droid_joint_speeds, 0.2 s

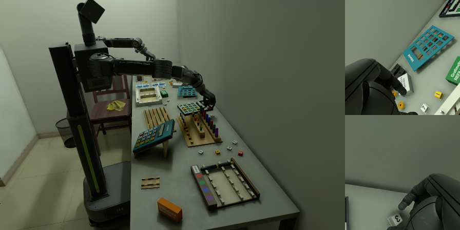R joints 87 33 -113 72 55 -66 103, 652 -274 64, 3 3 -100, 68 -74 0, 17, tips 13 19 105, 13 60 106, 5 36 62, -8 34 55, -17 33 50. L joints 112 83 -113 118 85 -52 12, 475 320 212, 0 0 -100, -91 42 0, 17, tips 13 -18 105, 13 -60 106, 5 -37 62, -8 -34 56, -18 -33 50. Torso joints 706. Base. Camera 28 -1350 640, 30 84 -45, 93 -36 -7

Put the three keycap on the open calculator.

[-0.10, -0.13, 0.08, -0.36, 0.13, -0.33, 0.29, 0.79, 0.000, 0.000, 0.000, 0.000, 0.000, 0.000, 0.000, 0.000, 0.000, 0.000, 0.000, 0.000, 0.000, 0.000, 0.000, 0.00, 0.00, 0.00, 0.00, 0.00, 0.00, 0.00, 0.79, 0.000, 0.000, 0.000, 0.000, 0.000, 0.000, 0.000, 0.000, 0.000, 0.000, 0.000, 0.000, 0.000, 0.000, 0.000, 0.000, 0.000, 0.000, 0.00]
